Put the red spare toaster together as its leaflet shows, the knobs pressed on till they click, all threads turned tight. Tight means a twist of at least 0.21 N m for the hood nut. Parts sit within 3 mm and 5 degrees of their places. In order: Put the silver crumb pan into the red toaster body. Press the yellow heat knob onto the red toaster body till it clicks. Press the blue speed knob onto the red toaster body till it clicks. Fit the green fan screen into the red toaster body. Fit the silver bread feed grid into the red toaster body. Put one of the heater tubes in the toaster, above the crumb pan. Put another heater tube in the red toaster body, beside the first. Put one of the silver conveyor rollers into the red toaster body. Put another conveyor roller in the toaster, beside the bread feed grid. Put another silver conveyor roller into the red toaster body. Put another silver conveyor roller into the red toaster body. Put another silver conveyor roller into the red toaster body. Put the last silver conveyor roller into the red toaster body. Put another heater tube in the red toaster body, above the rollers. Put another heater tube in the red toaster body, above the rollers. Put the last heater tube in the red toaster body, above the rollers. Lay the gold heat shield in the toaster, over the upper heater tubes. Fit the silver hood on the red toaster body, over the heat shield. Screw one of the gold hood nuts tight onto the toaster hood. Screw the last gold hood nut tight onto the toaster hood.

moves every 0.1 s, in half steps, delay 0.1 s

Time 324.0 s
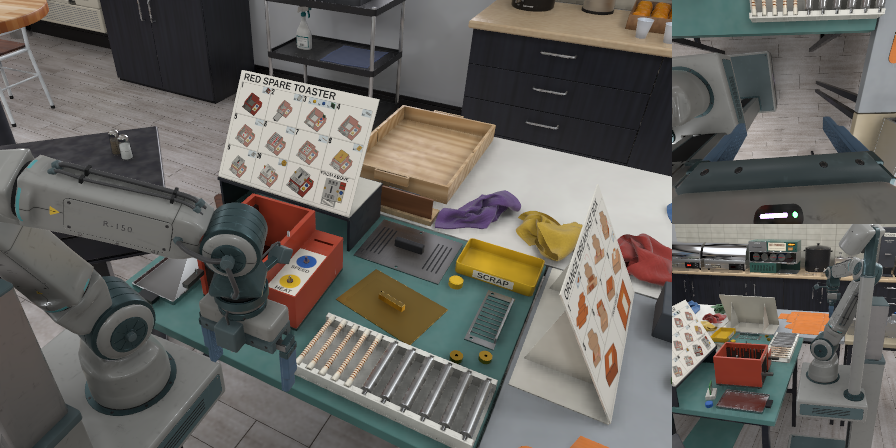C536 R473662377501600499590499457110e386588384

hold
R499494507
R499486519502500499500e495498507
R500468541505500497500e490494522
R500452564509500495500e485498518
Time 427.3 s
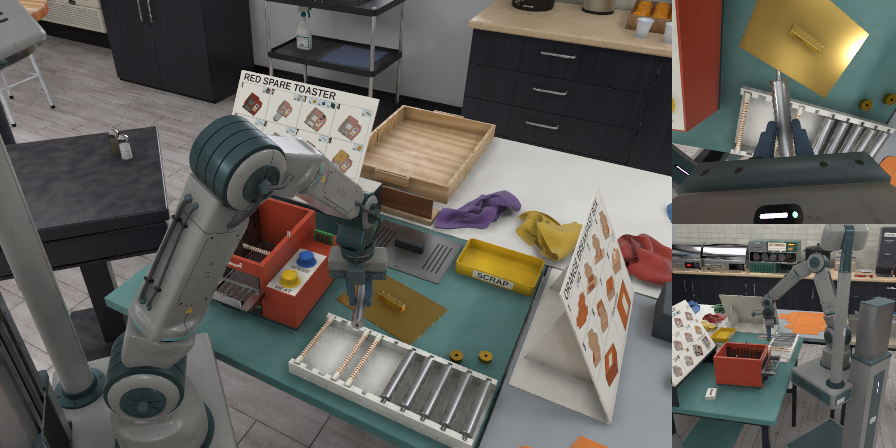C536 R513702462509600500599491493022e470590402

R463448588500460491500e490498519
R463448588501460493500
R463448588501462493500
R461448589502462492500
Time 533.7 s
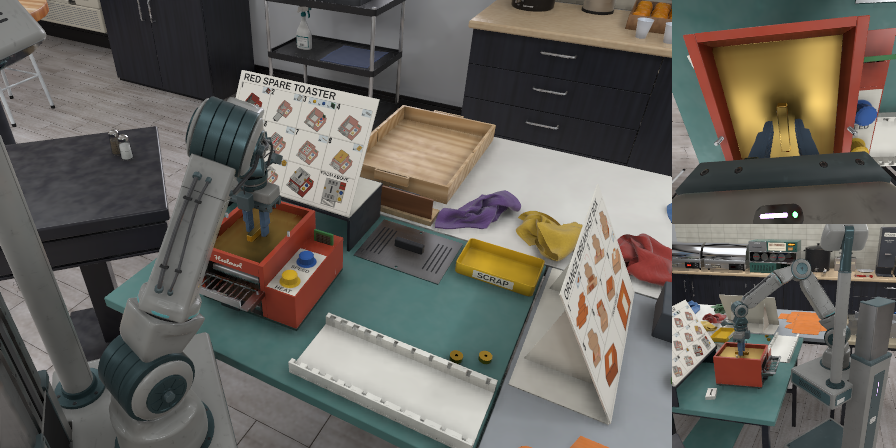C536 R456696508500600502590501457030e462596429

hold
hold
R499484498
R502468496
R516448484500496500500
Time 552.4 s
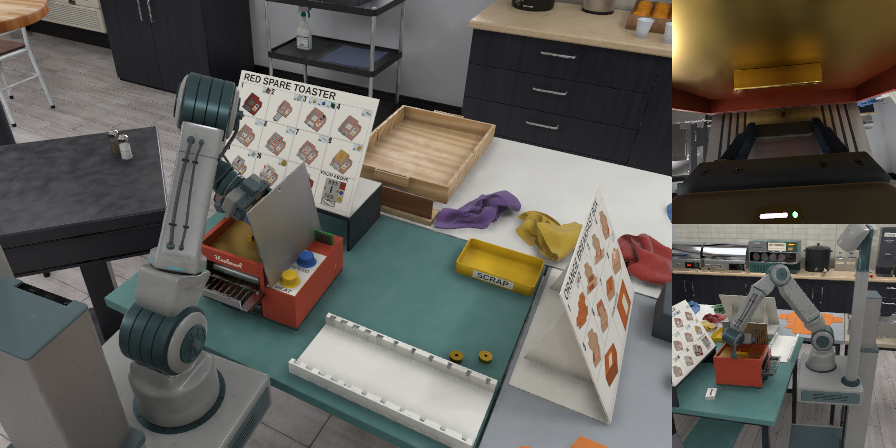C536 R472685500580546462543500590079e449598461

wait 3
R498494501
R498486501
R498474501
R496462500
R494450501
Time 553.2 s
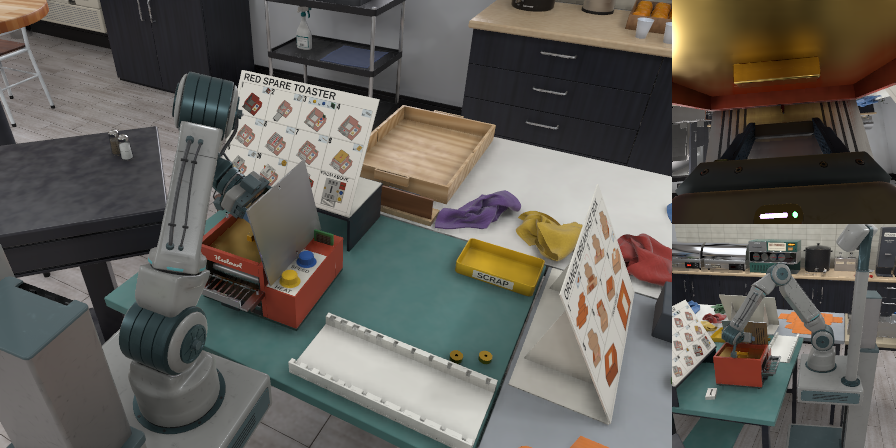C536 R472682500580546462543500590079e448596459

R494442501
R495436503501500502500
R495436503504500507500
R494448501508500518500
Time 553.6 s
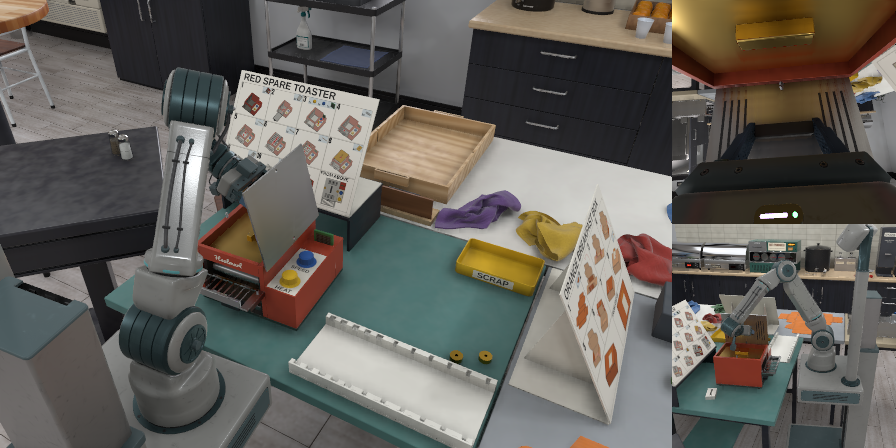C536 R471671501579548462543500590079e445592451

R494460501514500529500
R492470502516500532500
R491474505517500534500
R488480507517500534500
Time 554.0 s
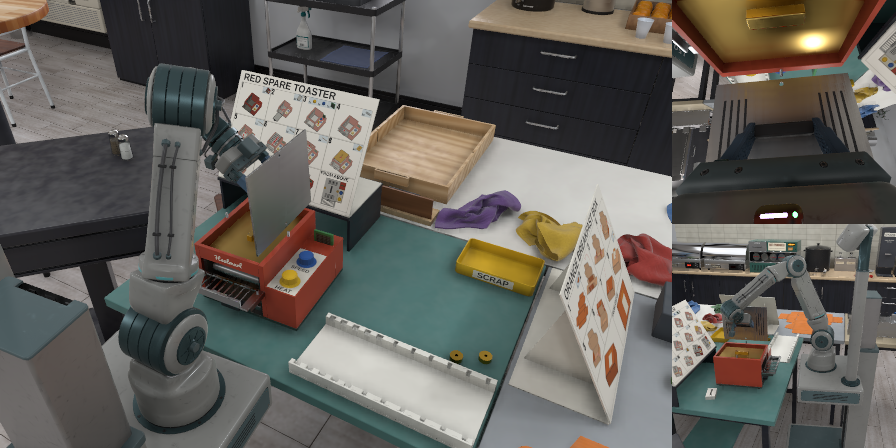C536 R469663501568566468543500590079e443586440

R486482508517500534500
R482488508517500534500
R480494509515500535500
R480498509515500535500
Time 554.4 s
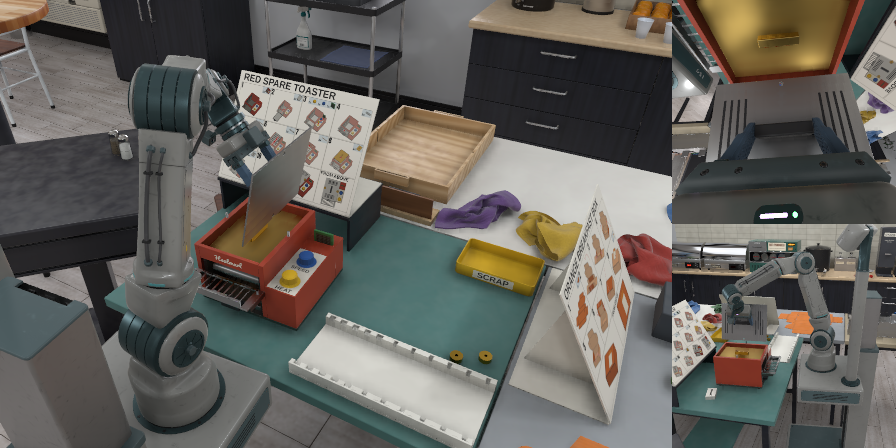C536 R466660503549584477543500590079e441583431

R480500509517500534500
R480504509517500534500
R478506510517500534500
R478512510516500537500
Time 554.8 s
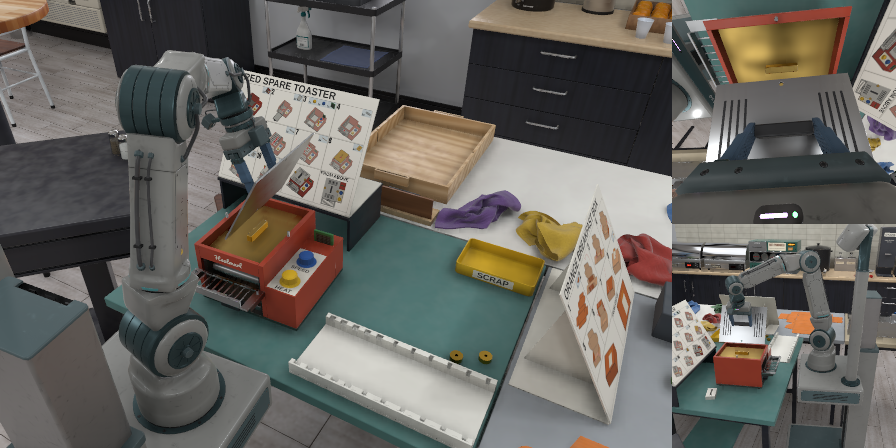C536 R462661505526596488543500590079e440582426

R478514510516500537500
R478516510515502535500
R478518510517502534500
R480520509517500534500
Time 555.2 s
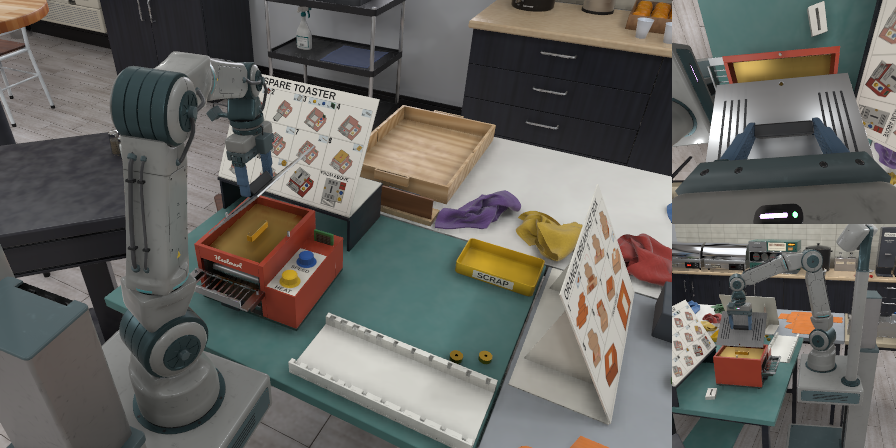C536 R458664507501600499543500590079e440582424

R482520508517500534500
R483524507516500537500
R483526507516500537500e528504500
R487526505516500537500
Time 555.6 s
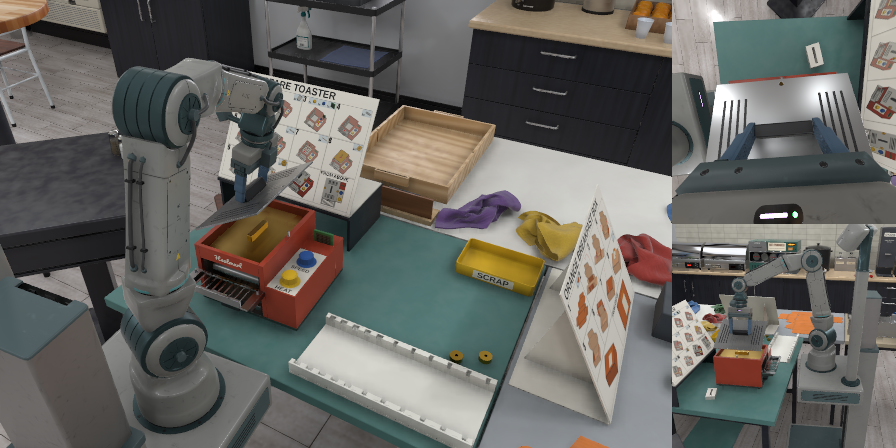C536 R454669509476596512543500590079e443582423

R489526504515500535500
R490528503515500535500
R495528503517500534500
R498528501515502531500
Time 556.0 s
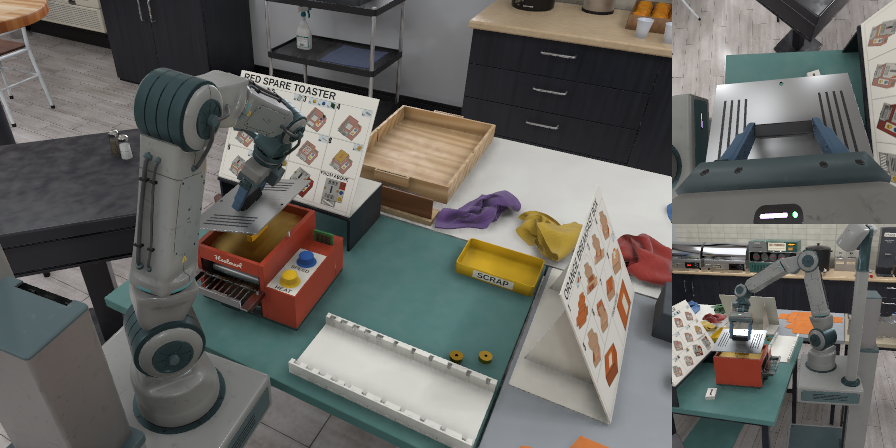C536 R452675510453586522543500590079e452584425

R500524500511502524500
R499516498505500513500
hold
hold
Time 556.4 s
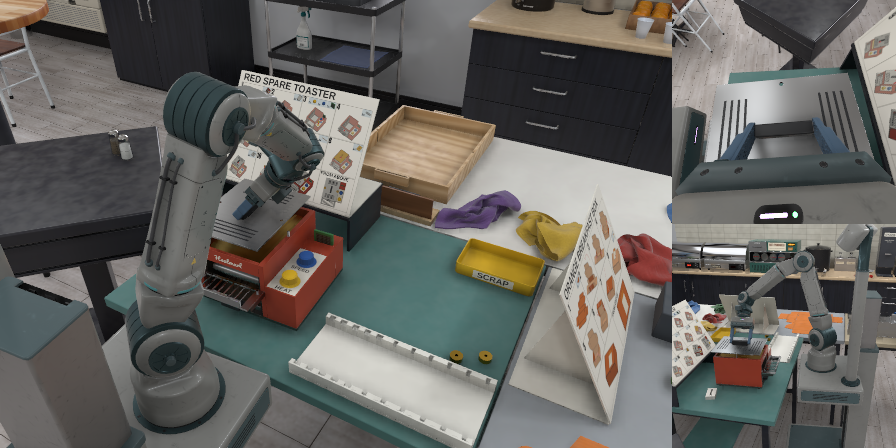C536 R452680510442576528543500590079e458586426

hold
R500498500501500502500
hold
hold
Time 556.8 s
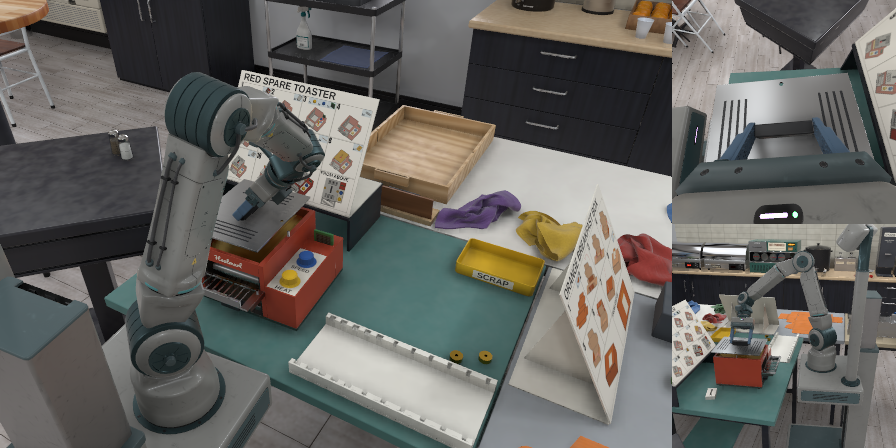C536 R451680510442576528543500590079e458586426

hold
R510504494
R519510489
R522516490500502500500
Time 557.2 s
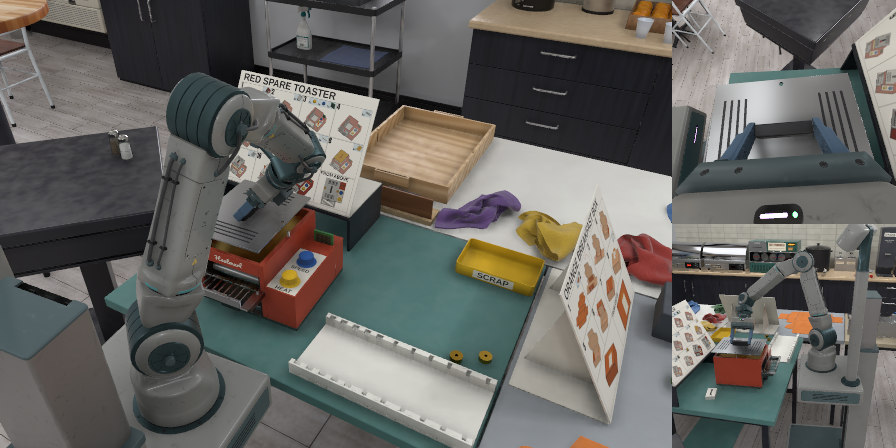C536 R453681509441576528543500590079e459586426

R515518494
R505512497
hold
hold
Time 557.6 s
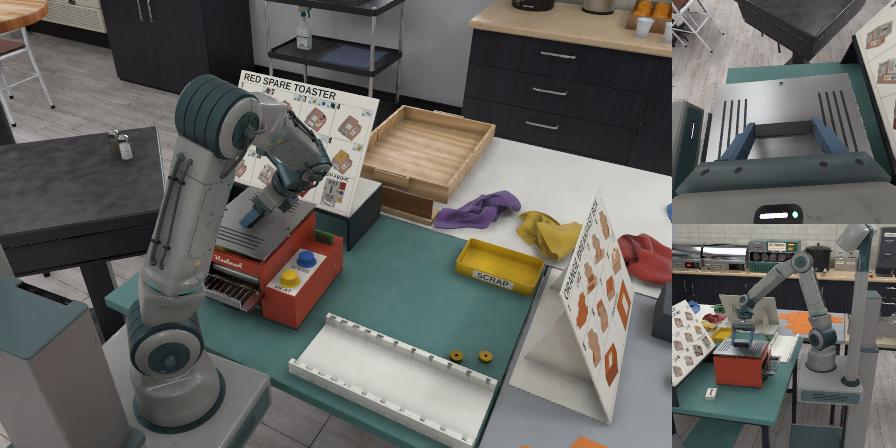C536 R455684509442576528544500590079e461587426

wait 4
R502498499
R502502499
R502508499
R500510500
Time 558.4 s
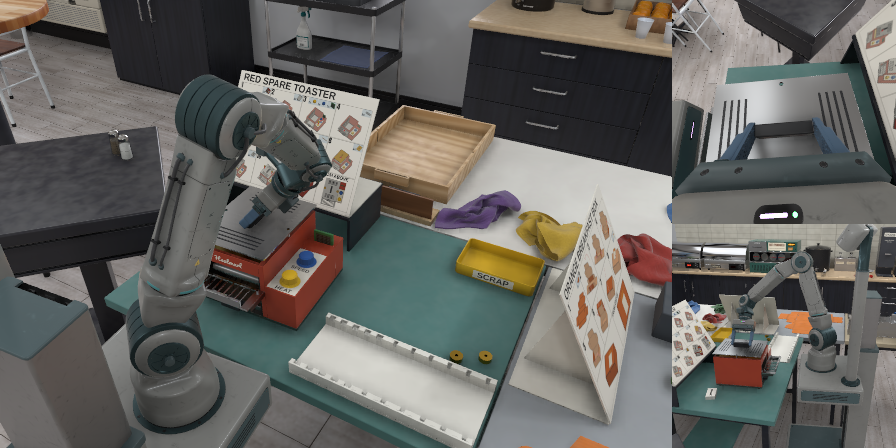C536 R455685508442576528544500590079e461587427

R500506500
hold
hold
R499504498
R500508500
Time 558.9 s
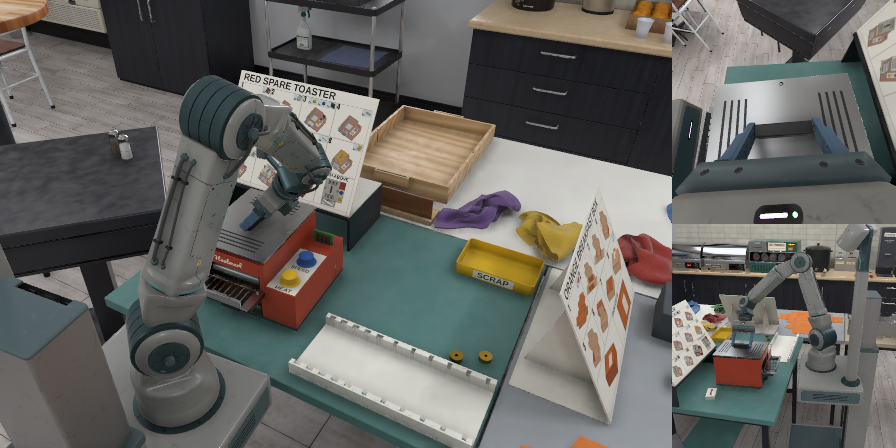C536 R455686509442576528544500590079e462587427

R500510500
R502510499501500497518
hold
R499502498500500500500
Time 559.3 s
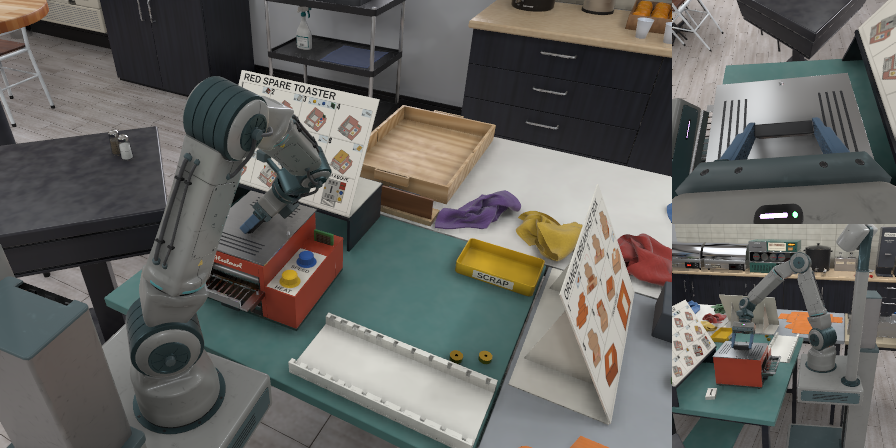C536 R455688509443577529544499590098e463588428

R500500500
hold
hold
hold
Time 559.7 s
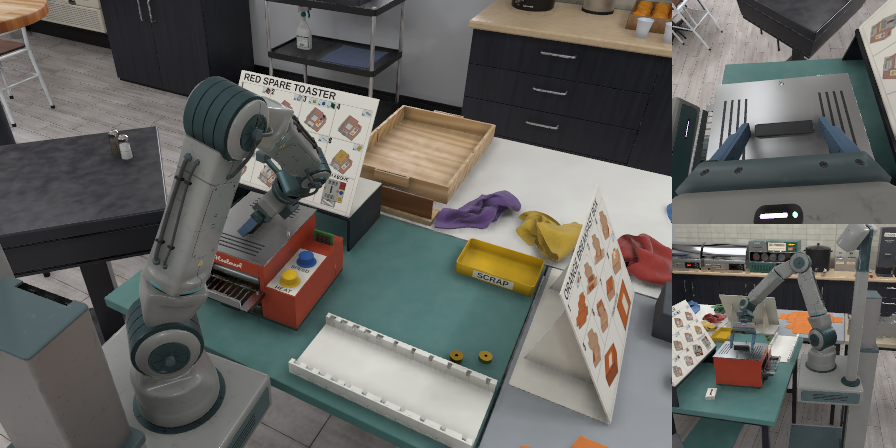C536 R455688508442577528544500590097e463588428

R505486497
R510472494
R524462489499502498500
R537462481498506497500
R563480469496516493500
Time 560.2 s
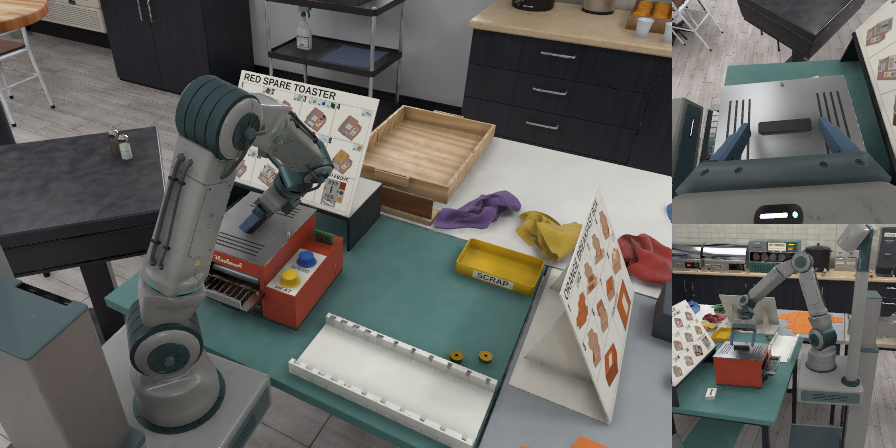C536 R458683507443577529545500589097e459586425

R584504457493526488460
R597520452490532487460
R600522450489532485466
R602526449489532485500
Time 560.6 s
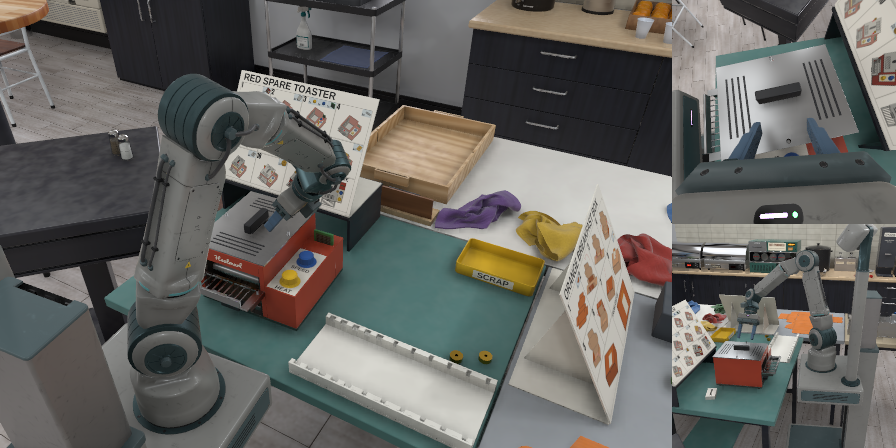C536 R475683498455583534560500580052e457584420

R601530447488532486500
R600534445486534487500
R599538448486534487500
R597542447486534487500
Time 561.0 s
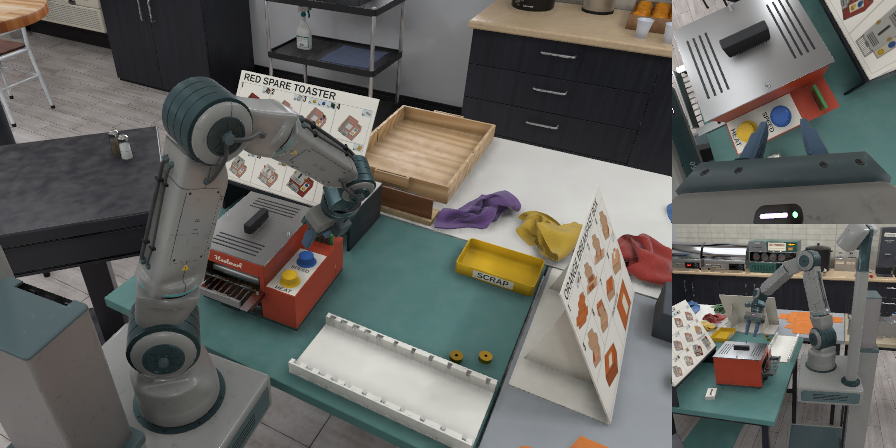C536 R496690487471589535577500564046e460585419

R597546447485532490500
R597548447485532490500
R595548448483534491500
R592548447483534491500
